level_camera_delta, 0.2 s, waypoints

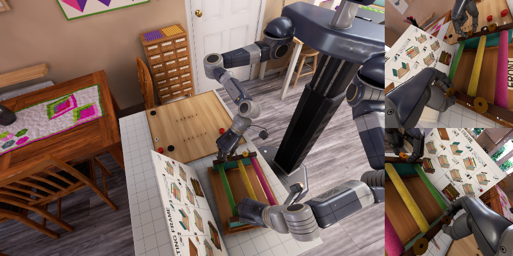R 83 735 444, 1 100 0, -81 1 -58, 18, tips 14 30 124, 24 63 125, 6 62 124, -10 41 56, -22 41 52. L 128 734 203, 1 100 0, 83 -1 -56, 18, tips 15 -30 124, 24 -64 125, 6 -63 125, -10 -41 57, -22 -41 51. Base. Camera 1715, -8 76 65, 99 10 0

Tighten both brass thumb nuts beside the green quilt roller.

R499500500500568501486t503511497i498493498m499496498r500502499l500500500 L500500501500568501485t500489496i499506498m500504498r499499499l501501500 B500500500
